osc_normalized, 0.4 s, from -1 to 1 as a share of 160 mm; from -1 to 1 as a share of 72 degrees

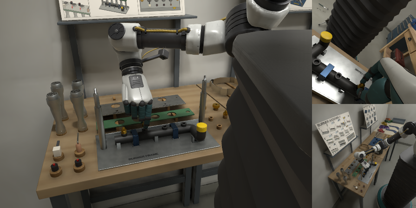R 307 -384 67, 0 0 -100, -40 92 0, 2, tips 15 35 124, 16 59 125, 6 45 62, -10 42 56, -22 41 51. Base. Camera 191 156 393, 13 -89 -44, -99 -14 -2

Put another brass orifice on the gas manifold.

[0.006, 0.001, -0.036, 0.005, 0.001, 0.000, 1.00, 0.000, 0.000, 0.000, 0.000, 0.000, 0.000, 0.000, 0.000, 0.000, 0.000, 0.000, 0.000, 0.000, 0.000, 0.000, 0.000, 0.000, 0.000]
